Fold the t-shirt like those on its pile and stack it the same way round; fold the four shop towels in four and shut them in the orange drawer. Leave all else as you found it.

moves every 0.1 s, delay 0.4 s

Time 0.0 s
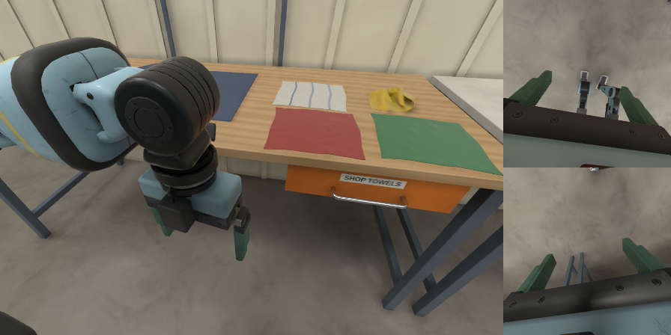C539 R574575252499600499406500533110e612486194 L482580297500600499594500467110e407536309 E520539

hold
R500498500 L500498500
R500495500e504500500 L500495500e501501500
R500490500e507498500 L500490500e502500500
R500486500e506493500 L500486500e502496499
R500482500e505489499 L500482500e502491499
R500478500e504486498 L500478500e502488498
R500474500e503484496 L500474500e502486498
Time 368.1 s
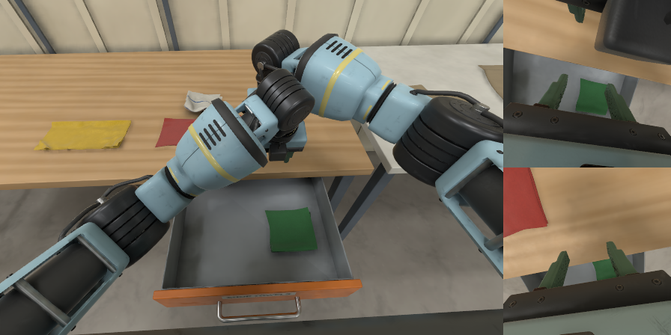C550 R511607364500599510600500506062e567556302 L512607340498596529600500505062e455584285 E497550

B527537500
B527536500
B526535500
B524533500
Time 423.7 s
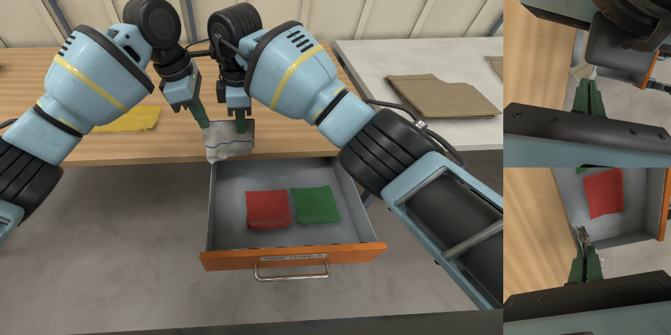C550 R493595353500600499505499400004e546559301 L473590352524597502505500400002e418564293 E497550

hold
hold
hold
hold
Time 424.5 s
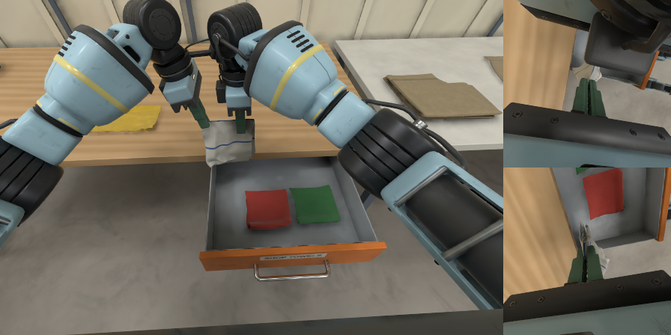C550 R493595353500600499505499400004e546559301 L473590352524597502505500400002e418564292 E497550

hold
hold
hold
hold
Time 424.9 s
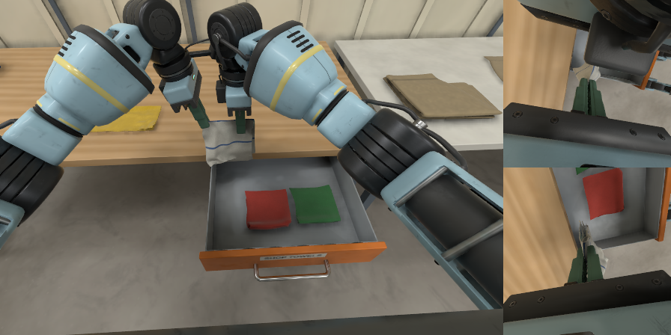C550 R493595353500600499505499400004e546559301 L473590352524597502505500400002e418564292 E497550

hold
hold
hold
hold
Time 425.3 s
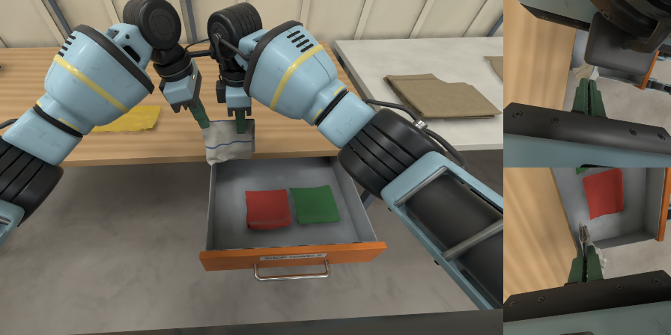C550 R493595353500600499505499400004e546559301 L473590352524597502505500400002e418564292 E497550

hold
hold
hold
hold
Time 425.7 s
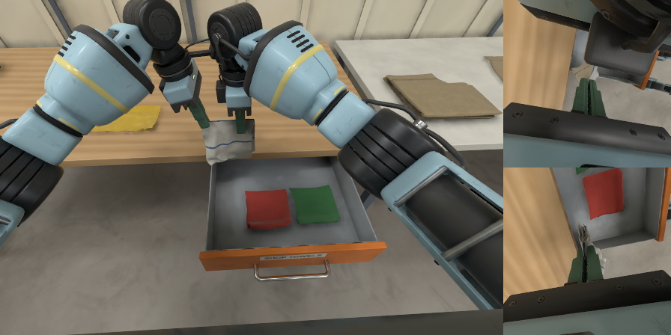C550 R493595353500600499505499400004e546559301 L473590352524597502505500400002e418564292 E497550

hold
hold
hold
hold
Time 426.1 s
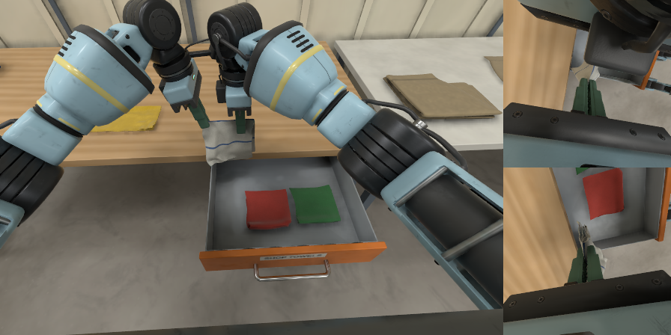C550 R493595353500600499505499400004e546559301 L473590352524597502505500400002e418564292 E497550

R501504499 L501504499
R501509497 L501509497500500501500
R502515496501499501500 L502515496500499502500
R503518496501499502500 L503519495500499502500
R504520496501500502500 L503521496500500502500
R503521497501500502500 L502521497501500502500
R503522498501500502500 L502521497501500502500
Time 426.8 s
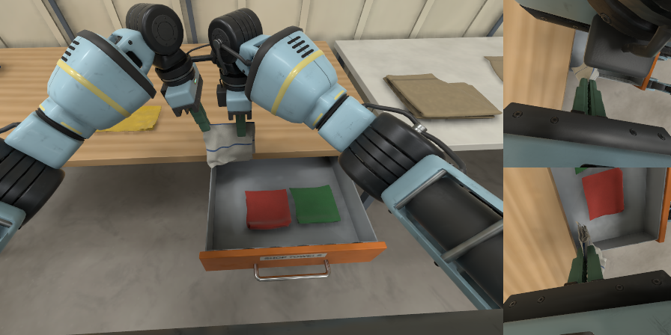C550 R493597352499600499505499400004e547561301 L474593351523597502506500400002e418565292 E497550

R502521498502500502500 L502521498502500502500
R502521499502500502500 L502521499502500503500
R501522500503500502500 L501521500503500502500
R500521503505500502500 L501521502505500502500
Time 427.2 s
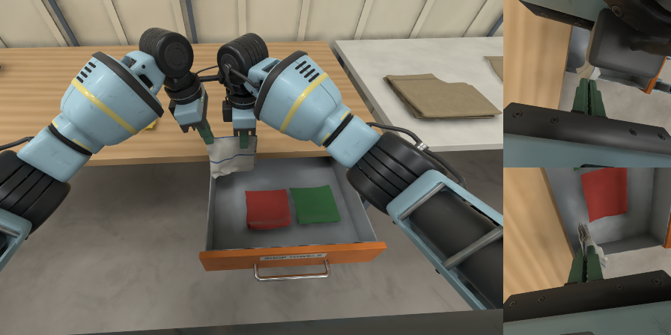C550 R495606351496600501506502400004e552568300 L475602349520598503506502400002e418570291 E497550

R500520505507499502500 L499521504507500502500
R500519508510499502500 L499519507510500502500
R500518511512500502500 L499517509512500502500
R499516512512500502500 L500517510512499502500
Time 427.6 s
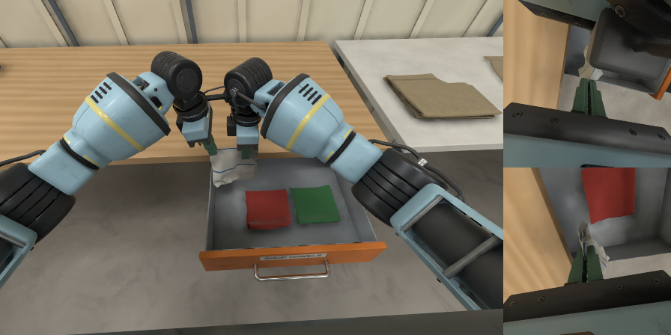C550 R495615350494600505506505400004e555575298 L476610349517598506506505400002e418574289 E497550

R499516512512499502500 L499517510512499502500
R500517510511499501500 L499517508511500502500
R500517507510500501500 L499517506510500502500
R500516498507500501500 L500517498507500501500
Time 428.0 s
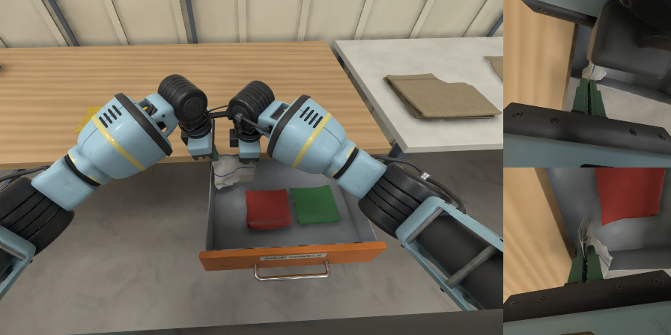C550 R495624354490597521505522402004e559581296 L476620352514597522506521402002e416579286 E497550

R501515490 L500515489504500500500
R501512485502500500500 L501512484502500500500
R500511482 L501511483501500500500
R501511482501500500500 L501511482501500500500
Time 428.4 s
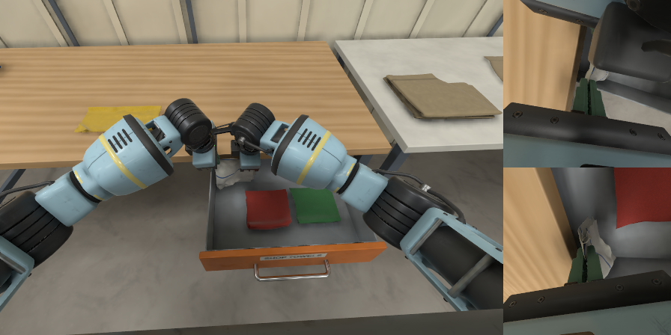C550 R495631358488593536505537407004e563586293 L475627355511592537505536407002e414584283 E497550

R501511482502500500500 L501511482502500500500
R501511483503500500500 L501511482502500501500e491506492
R501511483 L501511482502500501500
R500511482502499501500 L501510483503500500500
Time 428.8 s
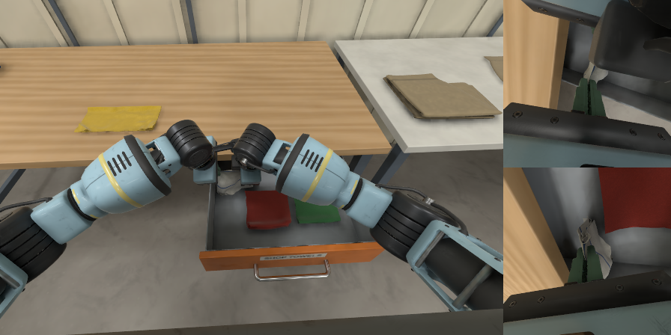C550 R495637351488592538505539408004e566591290 L476633348511591540505539408002e411589279 E497550

R501510483503499500500 L501511483
R501511483502500500500 L501512482502500500500
R500510483502500500500 L501511482503500500500
R501512482502500500500 L501511483503500500500
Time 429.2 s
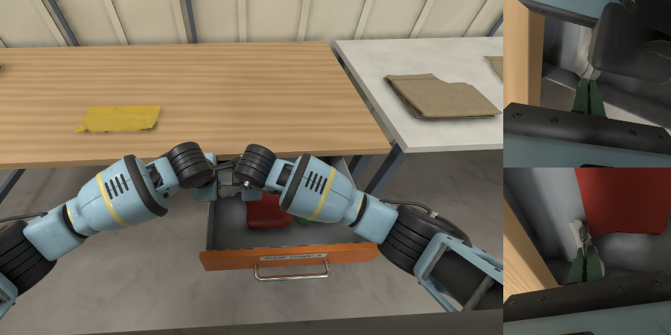C550 R496641343488590541505542409004e570596286 L476637340510590543505542409002e407592275 E497550

R501511483503500500500 L501511483502500501500
R501508487 L501509486502500501500
R500506490501500500500 L500506490
R500503495
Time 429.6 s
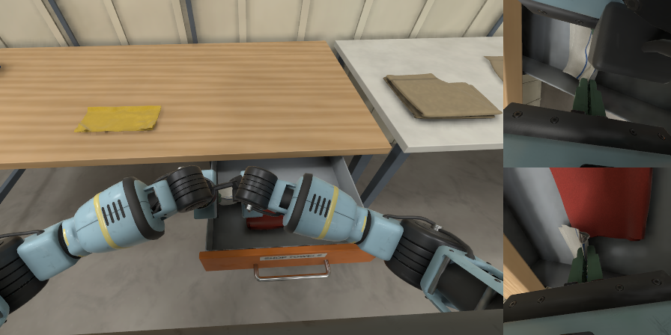C550 R496646336487589544506545411004e573601282 L477642332511588546505546411002e404596270 E497550

L500501499
hold
hold
hold
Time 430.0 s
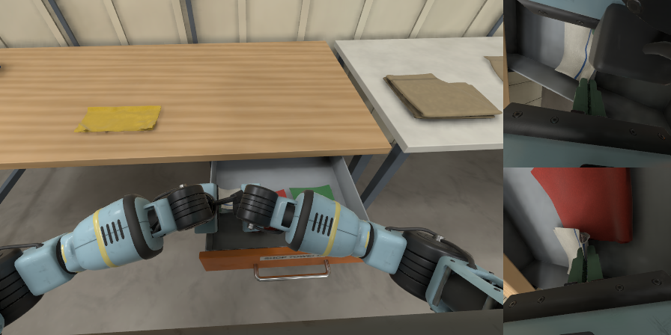C550 R496649330487588547505548412004e575604278 L477645327510587548505548412002e403599266 E497550

R500499497500500500516 L500499497500500500518
R500497494500500500518 L500498493500500500520
R501494490 L500495490
R501492489 L501491489
R501490489 L501488489
R501488490 L501488491
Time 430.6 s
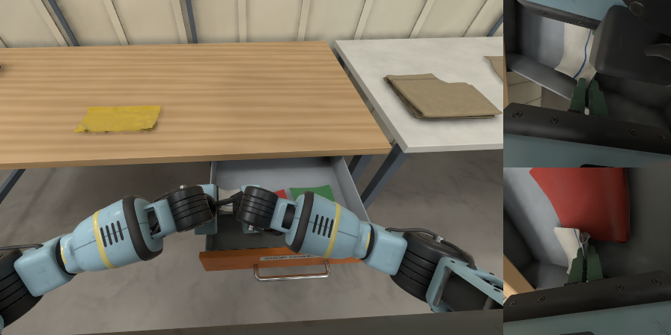C550 R496649329487588547505547412011e576604278 L477645326510587548505548412015e403599266 E497550

R500486493 L501487494
R499485496 L500485496
R500485498 L500484497
R500485499 L500484499
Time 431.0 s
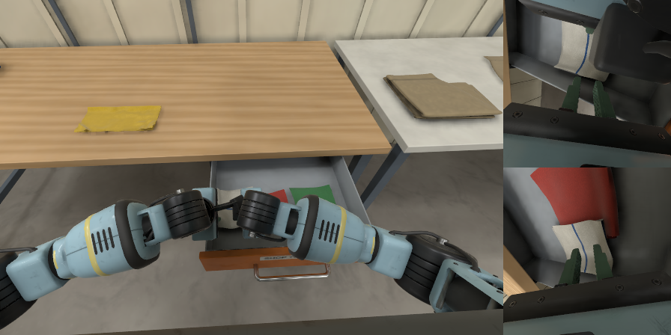C550 R497645325487588547505548412022e577605277 L477641321510587548505548412022e401599265 E497550

R500485499e500493506 L500485500
R499484499498500500500 L500486500498500499500
R500485501496500500500 L500487501496500499500
R501486502494500500500 L500487502494500499500
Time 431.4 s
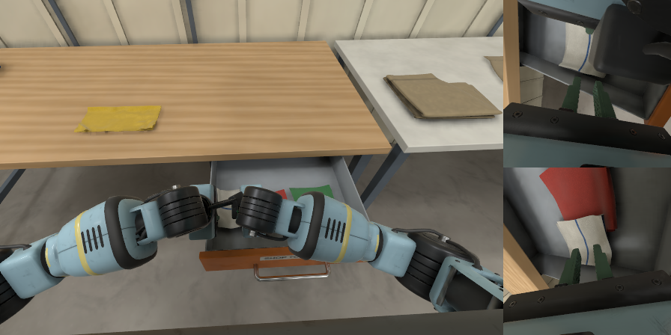C550 R497639323488588547505548412022e577604278 L477634319510587548505548412022e401597266 E497550

R502486504493500500500 L500488504493500499500
R502487506493500500500 L499489506493500499500
R502488507494500500500 L499490507494500499500
R502488507494500499500 L499490509494500499500
